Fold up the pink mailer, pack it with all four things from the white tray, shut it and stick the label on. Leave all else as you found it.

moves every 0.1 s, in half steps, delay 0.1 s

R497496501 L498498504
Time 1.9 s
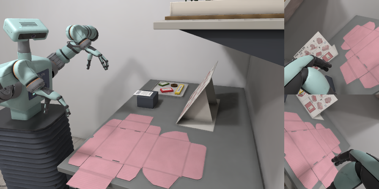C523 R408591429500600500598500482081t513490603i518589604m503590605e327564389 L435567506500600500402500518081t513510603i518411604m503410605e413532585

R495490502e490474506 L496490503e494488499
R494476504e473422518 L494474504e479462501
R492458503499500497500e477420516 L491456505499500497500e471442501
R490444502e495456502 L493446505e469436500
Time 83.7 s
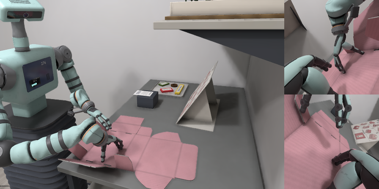C523 R459641425503600502561496579081t513490603i517589604m504591605e377609389 L446627453533591474428541556081t515509604i518411604m503410605e398629542

Rm501495502 L541486517523508526500t498502499e563468479
L544486539523512526500t498500500e572462508
L547490560522514524500t500499501e573460537
L546492575519516520500t500499501e557468547
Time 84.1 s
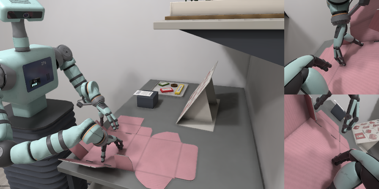C523 R459641425503600502561496579081t513489603i517589604m504591605e377609389 L454626458512599489426516566081t513512602i518411604m503410605e413622539

Rt501502500 L538492574515514516500e536478544
Rm500495501 L519494543509508509500
Rt501502501 L506498512503504504500
Rt501503501m500495502
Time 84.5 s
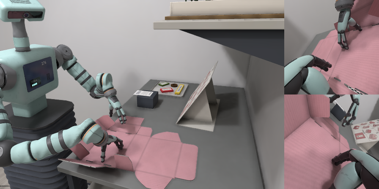C523 R459641425503600502561497579081t513489603i517589604m504590605e376609389 L461624472500600500432500573081t513511603i518411604m503410605e422617548

hold
hold
Rt501504501
Rm500494503 L503500499
L505500498
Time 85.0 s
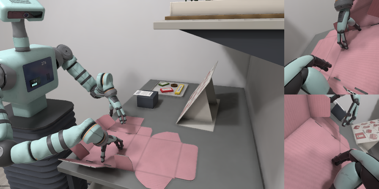C523 R459641425502600502561497579081t513489603i517589604m504591604e377609389 L461624472500600500432500574081t513511603i518411604m503410605e422617548

hold
Rt502505501m500493503
hold
R498522499495500506500t502506501
hold
R497522501t501506501
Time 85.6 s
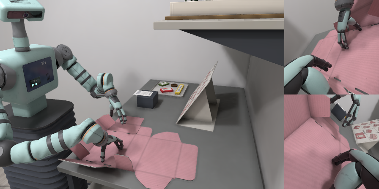C523 R459641425502600502560497580081t513490603i517589604m504591605e377609389 L461625472500600500432500574081t513511603i518411604m503410605e422617548

Rt501506501m500491502
Rt501505501
hold
Rt501504500m500490503
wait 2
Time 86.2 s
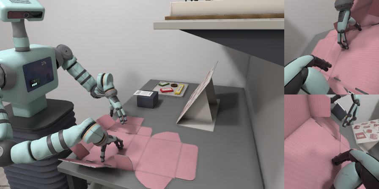C523 R459641425502600501560497580081t513490602i517589604m504591605e377608389 L461625472500600500432500574081t513511603i518411604m503410605e422617548

hold
Rm500489503
hold
Rm500488503
hold
hold
hold
Rm500488503
hold
Rm500487503
hold
hold
hold
hold
Rm500486503
hold
hold
hold
hold
hold
Rm500486503
Rt500504501
hold
Rm500485503
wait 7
Rt501504501m501486503
hold
Li499500500m500508501
Li498500500m500526496
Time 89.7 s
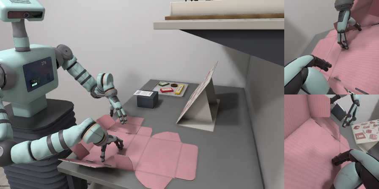C523 R459641425503600502561497580081t513490602i517589604m504590605e377609389 L461625472500600500432500574081t513511603i518411604m503410605e422617548

Li496500500m501545478
Li496500500m502543461
Lm502524464
hold
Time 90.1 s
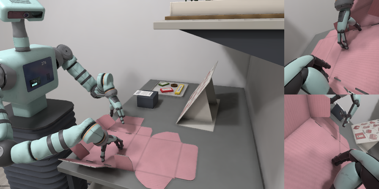C523 R459641425503600502561497580081t513490602i517589604m504590605e377609389 L461625472500600500432500574062t513511603i514411604m505460576e422617548

hold
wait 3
Rt500504501
L505500498t500498501i500502501
R494522490t500505501 L539502492500514500500t500492501i500507499
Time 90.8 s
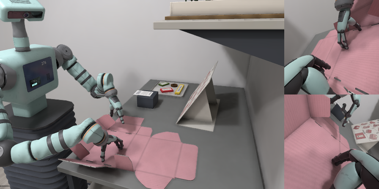C523 R459641425503600502561497580081t513490602i517589604m504590605e377609389 L461625472500600500432500574060t513511603i513412604m505463563e422617548

R490522484495498506500 L578504484500530500500t500490499i500512494
R490522480 L595508483498536499500t500488494i500513488
R489522477497498505500m500484502 L594512485495534497500i500511488
R488522474497496505500m499483502 L580520494486530493500i500503494
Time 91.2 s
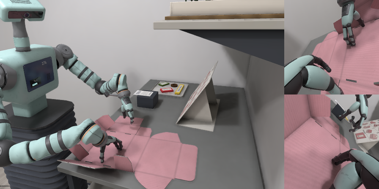C523 R459641423502600502560497580081t514492603i517589604m504591606e376608388 L478627469500600499449501586039t514497602i513428596m505463563e429610547

R485522475 L570528507477528489500t497502492i500502497
R487522481496498505500 L565534513473526487500
R493522488t499504501m500483502 L562534514475522488500t499500488
R495522491t498504501 L540522508482512491500t499498493
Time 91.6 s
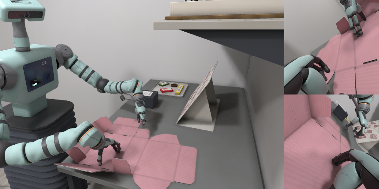C523 R457641420502600502558497581081t514491603i517589604m503591605e374608386 L493633470505598482469518593033t514494597i513432592m505463563e432607547

Rm501482502 L514508502493504497500t500496495
Lt500498500i500502500m500500499
Rt498504500 Lt500494501i501507499m501500498
Lt499500500i500501500m500501500
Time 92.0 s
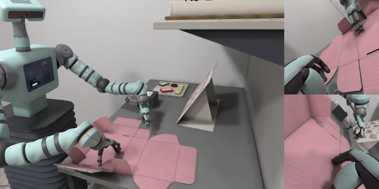C523 R457641420502600502558497581081t514490603i517589604m503590605e374607386 L497635471507597477473524593029t513490592i513433591m505463562e432607547

Rt497504500 Lt500500498i500498500
hold
Rm500482502 L500498496
Rm500481502
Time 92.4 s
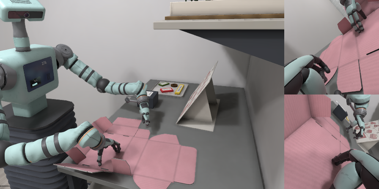C523 R457641419502600502558497581081t514491602i517589604m503591605e374607386 L497635471507597477473524593028t513489591i513433591m505464563e432607547

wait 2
Rt497504501m501481502
hold
Rt496504500
Rm501481501
Rm501481502
Rt496504501
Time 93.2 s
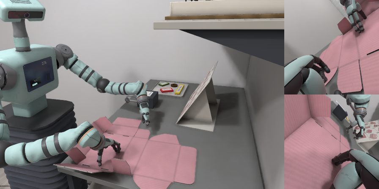C523 R457641419502600502558497581081t513490602i517589604m503590605e374608386 L497635471507597477473524593028t513489590i513433591m505464563e432607546

hold
Rm501481502
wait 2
L502524492500502500500
L502546486
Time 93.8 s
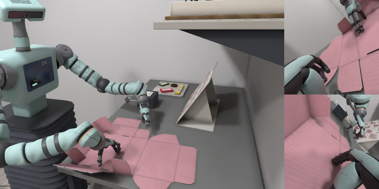C523 R457641420502600502559497581081t513490602i517589604m503589605e374608386 L497635471507597477473524593028t513489590i513433591m505464563e432607546

Rm501482503 L502540487500502500500
L500522491
L496510489
Rt497504500 L495504487
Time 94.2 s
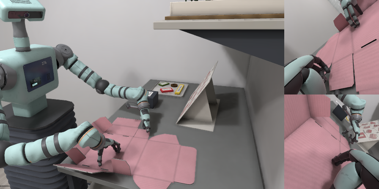C523 R457641419502600502559497581081t513490603i517589604m503590605e374608386 L497643469506597476475525594028t513489590i513433591m505464563e432608543

L497504488
L497504488
R495522496 L497504488
Rt499503500
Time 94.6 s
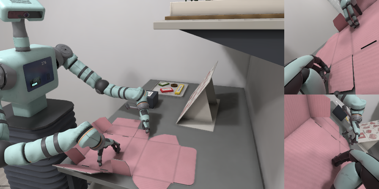C523 R457641419503600502559497581081t511491602i517589604m503587605e374608386 L496643467506597477475524594028t512489590i513433591m505464563e432607542

Rm501486502 L499502493t502499500
Rt500503500 L499500493t503499500
Rt501503501m501487503 L499496493
Rm501488503 L499490493496500500500
Rm501489503 L497480492492500498500
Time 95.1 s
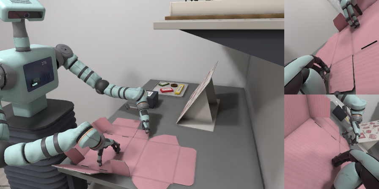C523 R457641419503600502558496581081t512491602i517589604m503585606e374608386 L496642466506597477475524594029t512490591i513433591m505464563e432607541

Rt501503501m501491503 L495472491490500497500t503498499
Rm501493503 L496472489
Rm501494502 L495474487t504498499
Rm501496502 L494476484
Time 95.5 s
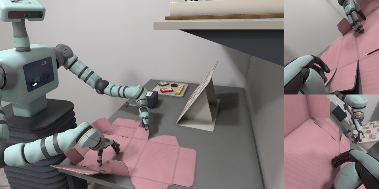C523 R457640419503600502558496581081t512492603i517589604m503583606e374608386 L496637465508596472476529593028t512489591i513433591m505464563e432608542

Rm501498502 L493476481
Rt501502500m501499502 L496476480500498500500
Rm501500502 L497480483
Rm501502502 L503488504
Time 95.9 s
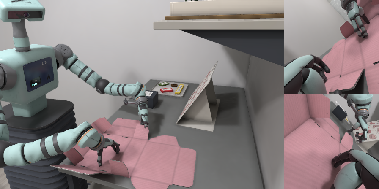C523 R457641419503600502558496581081t512492603i517589604m503584606e374608386 L495632462508596472475529592028t513489590i513433591m505464563e433606542

Rm501503502 L510502529e496508513
Rm501503501 L514530540497500501500t501500500
Rm501504501 L511556537496500500500t498501500
Rt501501500m501505501 L507542521
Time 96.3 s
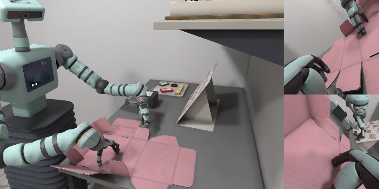C523 R457641419503600502558497581081t513493603i517589604m504585606e374608386 L496636468507595471475530592027t516488590i513433591m505464563e432608544

Rm501506501 L504514506t498501500
Rm501506501
Rt502500501m501507501
Rm500507501
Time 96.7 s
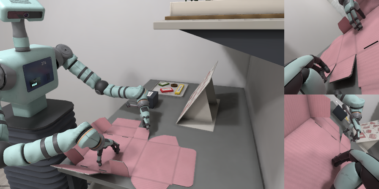C523 R457641419503600502559497581081t513494602i517589604m504586606e374607386 L497640470508595470475531592028t513489590i513433591m505464563e430609544

Rm500508500
Rm500509500 L503498504
Rm500510500
L504500502
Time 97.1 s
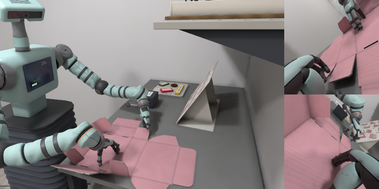C523 R457640419502600501558497581080t513494603i517589604m504586606e374607386 L497640470508595470475531592028t513489590i513433591m505464563e430609545

Rm500511499 L502500501
Rm500511499
Rt502499500m500511499
Rm499509499
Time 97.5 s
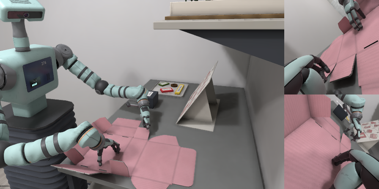C523 R457641419502600501558498581081t513495603i517589604m504591605e374607386 L497640470508595470475531592028t513489590i513433591m505464563e430609545

hold
Rm499504499
Rt502500500m499502500
Rm500499501
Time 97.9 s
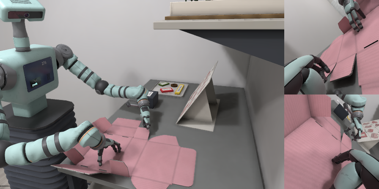C523 R457641419501600500558499581081t513494603i517589604m504597604e375607386 L497640470508595470475531592028t513489590i513433591m505464563e430609545

Rm500498501
Rt502500500m500496501
Rm500495502
Rm500494502
Rm499492502
Rm499491502
Rm500490502
Rm500489503 L497504492498500499500
Rm500488503 L494512480495502497500
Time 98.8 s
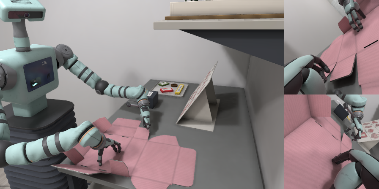C523 R457641419501600500558499581081t513492603i517589604m503595604e375607386 L497640470508595470475531592028t513489590i513433591m505464563e430609545

Rm500487503 L492512472492502498500
Rm500486503 L491504469490502497500
Rm500485503 L492490476482500496500
Ri501501500m500484503 L493472488472500493500
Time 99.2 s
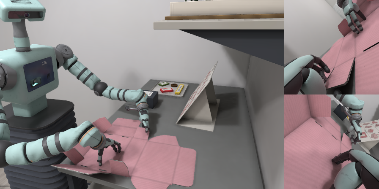C523 R457641419501600500558499581081t513492603i517589604m503595604e375607386 L496641465509592463477538590028t513489590i513433591m505464563e429611542

Rm500483503 L494464495467500491500
Rm500482503 L495470496464500492500e481518511
Rm500481503 L495478496466500492500e487512509
R494520495498500504500m500481503 L496478494469500492500e488510503
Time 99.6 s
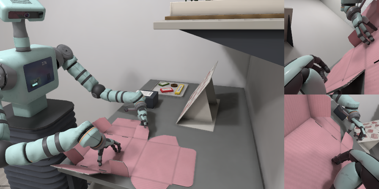C523 R457641419501600501558499581081t513491603i518589604m503594604e375607386 L495635463515579441480561577028t513489590i513433591m505464563e424615543

Rm500480503 L493474483477500493500e495504502
Rm501479503 L489470468492500498500e510492507
Rm501479503 L484470455504500502500e516486499
Rm501479503 L483476447505500503500e513488486
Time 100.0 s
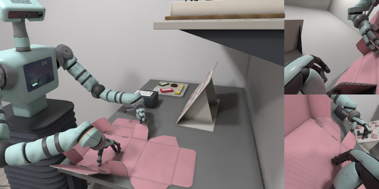C523 R457641419502600501558498582081t514490603i518590604m503593604e374607386 L493629458518571432483570569028t513489590i513433591m505464563e424615544

Ri499500500m501479503 L482484445508500502500
Rt500504500m501479503 L483494443514500502500
Rm501478503 L483504443522500506500
L484516446528500507500
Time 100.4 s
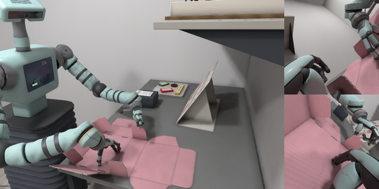C523 R457641419502600501558498582081t514490602i518590604m503592604e374607386 L490627446516577439481564575028t513489590i513433591m505464563e427612541

Rt499504501 L486528451531500508500e533458469
Rm500478503 L489536459531500508500t500501500e531456464
L493542468528500507500
L493548472520500505500
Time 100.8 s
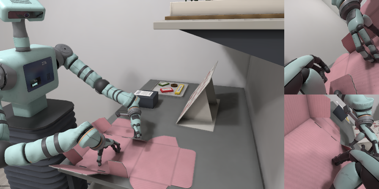C523 R457641419502600502558497581081t514490602i517590604m503590605e374607386 L487634437511590457478544587028t513489590i513433591m505464563e433604533

Rt498504500m501478502 L497526488506500501500
L503474512488500497500
L508442535477500493500
L506434547472500493500
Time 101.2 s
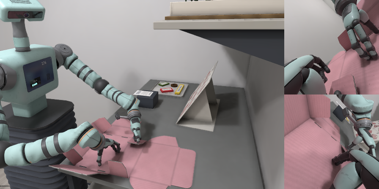C523 R457641419502600502558497581081t514491602i517590604m503591605e374607386 L487634437511590457478544587029t513489591i513433591m505464563e433603531

R495522496t497503501 L503434555472500493500
L498438559474500494500t500499500
Rm501478502 L491444560478500496500
L483452563482500496500
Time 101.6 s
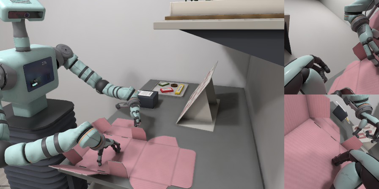C523 R457641420502600502558497581081t514490602i517590604m503589605e374608386 L487621448516579441480561577028t513489591i513433591m505464563e431608545

L481464553486502498500
Rt497504500 L489480528492502498500
hold
Rm501479502
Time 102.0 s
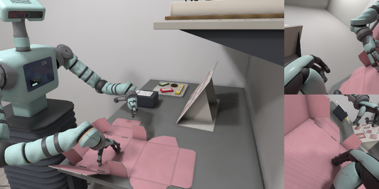C523 R457641420502600502558497581081t513491602i517590604m503589605e374608386 L484614457517574434482568571028t513489591i513433591m505464563e427612556

hold
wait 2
L500498496
Rm501480502
L500500496
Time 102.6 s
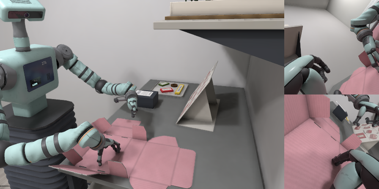C523 R457641420502600502558497581081t513491602i517590604m503589605e374608386 L484614457517574434482568571028t513489591i513433591m505464563e427612556

L499500497
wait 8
Rm501481502
hold
hold
hold
hold
hold
L494518535513500504500
L490536575528500507500
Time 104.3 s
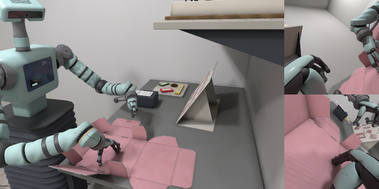C523 R457641419502600502558497581081t513491602i517590604m503589605e374607386 L484615457517574434482568571028t513489591i513433591m505464563e427612556

L488542590532500507500
L488544590531500508500
L489544588533502509500
L487544587533502509500
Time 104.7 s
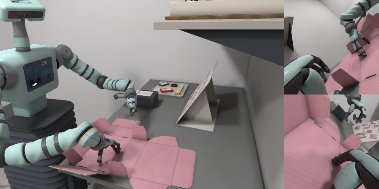C523 R457641420502600502558497581081t513491602i517590604m503589605e374608386 L481624476513587452478550584028t513489591i513433591m505464563e426608571

L489542588534502508500
Rm501482503 L489540583531502508500
L492524549520500505500
hold
